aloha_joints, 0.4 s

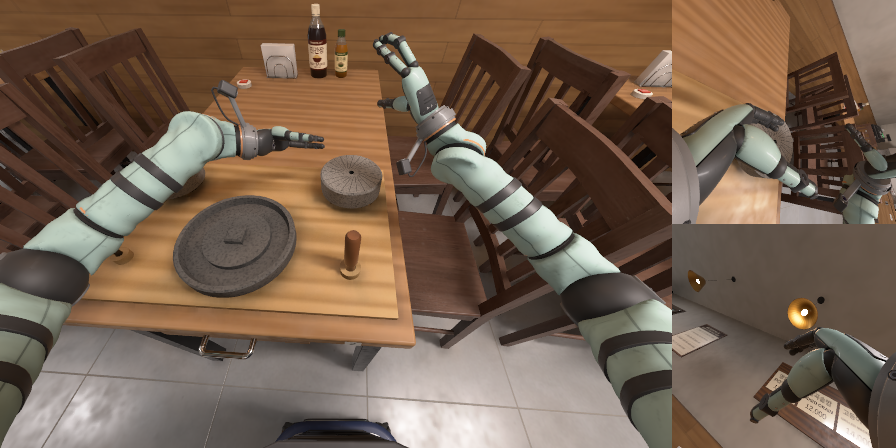R joints 69 44 -31 87 48 19 -8, 730 -80 282, 81 59 -5, -7 18 98, 81, tips 13 -10 103, 18 89 104, 3 90 105. L joints 76 49 -37 81 120 -51 92, 686 43 183, -13 -99 2, -81 12 57, 81, tips 13 10 103, 18 -89 104, 3 -90 105. Torso joints 93. Base. Head 0 31. Camera 265 0 441, 62 0 -78, 0 -100 0
[1.333, 0.850, -0.654, 1.414, 2.101, -0.882, 1.614, 1.00, 0.013, 0.010, 0.103, 0.018, -0.089, 0.104, 0.003, -0.090, 0.105, 1.212, 0.762, -0.550, 1.512, 0.837, 0.323, -0.148, 1.00, 0.013, -0.010, 0.103, 0.018, 0.089, 0.104, 0.003, 0.090, 0.105, 0.093, 0.000, 0.000, 0.000, 0.001, 0.543]

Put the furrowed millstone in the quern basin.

[1.457, 0.870, -0.796, 1.412, 1.865, -0.920, 1.693, 1.00, 0.013, 0.010, 0.103, 0.018, -0.089, 0.104, 0.003, -0.089, 0.105, 1.209, 0.704, -0.420, 1.510, 1.074, -0.349, 0.164, 1.00, 0.013, -0.010, 0.103, 0.018, 0.089, 0.104, 0.003, 0.090, 0.105, 0.093, 0.000, 0.000, 0.000, 0.002, 0.543]
